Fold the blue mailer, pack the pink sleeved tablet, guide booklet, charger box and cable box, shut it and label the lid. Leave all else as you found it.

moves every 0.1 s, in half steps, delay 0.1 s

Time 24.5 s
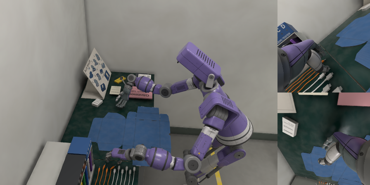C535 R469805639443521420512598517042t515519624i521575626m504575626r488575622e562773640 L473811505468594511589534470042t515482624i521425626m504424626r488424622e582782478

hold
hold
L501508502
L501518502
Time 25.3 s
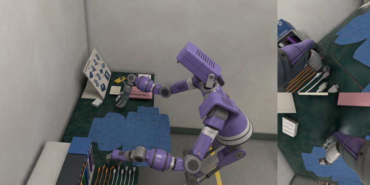C535 R469805639443521420512598517042t515519624i521575626m504575626r488575622e562773640 L474815505468594510589534471042t515482624i521425626m504424626r488424622e583783479

L481504500
L482502502
L482500504
L482502502
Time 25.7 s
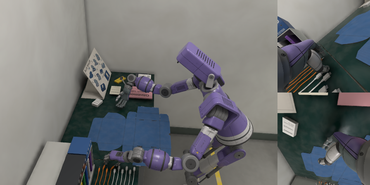C535 R469805639443521420512598517042t515519624i521575626m504575626r488575622e562773640 L470817505468594511589534471042t515482624i521425626m504424626r488424622e580783481

L482502502
L484502503
hold
L496500501
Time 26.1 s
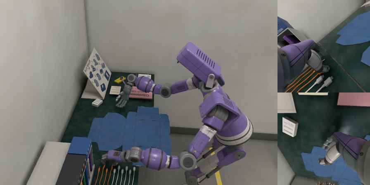C535 R469805639443521420512598517042t515519624i521575626m504575626r488575622e562773640 L467817506468594510589534471042t515482624i521425626m504424626r488424622e576782483

L503490501
L510478505
L530468515499506498500
L552464529499514496500
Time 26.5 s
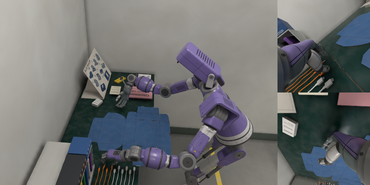C535 R469805639443521420512598517042t515519624i521575626m504575626r488575622e562773640 L467815507468594510589534471042t515482624i521425626m504424626r488424622e577782482

L575470542496522495500
L596478554496528493500
L606484557495532491500
L609484560494534489500
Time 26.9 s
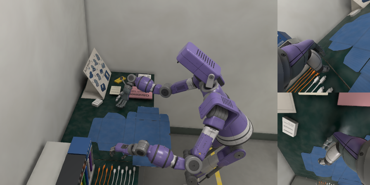C535 R469805639443521420512598517042t515519624i521575626m504575626r488575622e562773640 L482809515472595512585530458042t515482624i521425626m504424626r488424622e585782475

L607486559494534489500
L609486560494534489500
L610486562496534487500
L607490561496532487500e520492485
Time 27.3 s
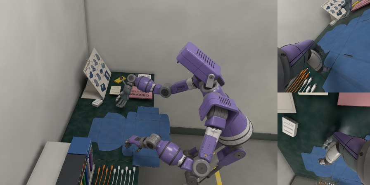C535 R469805639443521420512598517042t515519624i521575626m504575626r488575622e562773640 L505806527481597513574522437042t515482624i521425626m504424626r488424622e593779468

L605502566492534490500
L604514570491538492500
L602522575489538493500
L599524574489536493500
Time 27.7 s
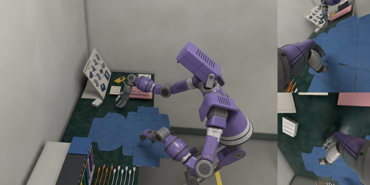C535 R469805639443521420512598517042t515519624i521575626m504575626r488575622e562773640 L528806541491599510558514420042t515482624i521425626m504424626r488424622e597778466

L597524575491536492500
L596524571491536492500
L585520564492532494500
L571516554492526496500
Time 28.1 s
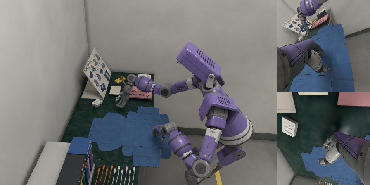C535 R469805639443521420512598517042t515519624i521575626m504575626r488575622e562773640 L549811556497600504535505407042t515482624i521425626m504424626r488424622e596783471

L551512538494520496500
L531508523497512497500
L514504510
L506502504
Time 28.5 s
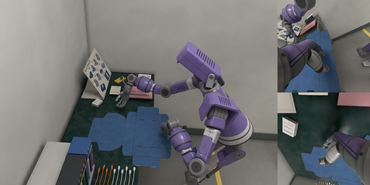C535 R469805639443521420512598517042t515519624i521575626m504575626r488575622e562773640 L560814564500600500521500402042t515482624i521425626m504424626r488424622e594788477

hold
L500500500
Rt500497500i500502500m500502500r500503500 L500500500t500497500i500504499m500504499r500503500
R497494499497500503500t500492500i500508500m500508500r500508500 L500510500t500492500i500510499m500509499r500509500
